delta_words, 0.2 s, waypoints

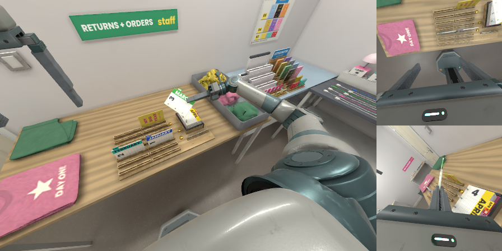R 4 434 568, -94 30 -16, 15 80 59, 2. L -325 184 210, 0 100 0, 89 0 46, 128. Base. Camera 1463, 0 75 66, 100 0 0

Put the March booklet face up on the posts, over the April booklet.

R right 16 down 21 away 3 tipnear 9 cw 8 tipleft 3 close 2 L right 0 tipaway 0 B500500500
